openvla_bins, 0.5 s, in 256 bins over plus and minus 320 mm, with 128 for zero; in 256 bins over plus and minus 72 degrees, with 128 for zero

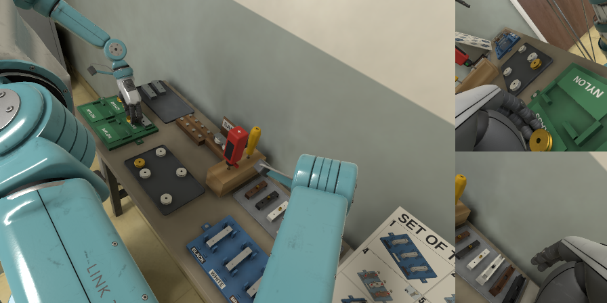R 150 124 542, -17 69 71, 73 -39 56, 96, tips 15 -12 123, 21 106 124, 4 106 125. L -341 -123 989, -17 69 71, -66 -61 44, 28, tips 15 -24 125, 24 -68 126, 6 -66 126. Base. Camera 706, 17 -69 -71

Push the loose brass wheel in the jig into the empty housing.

128 128 128 128 128 128 255 128 128 128 128 128 128 128 128 128 114 128 121 128 128 128 108 128 130 128 128 126 128 128 125 128 128 128 128
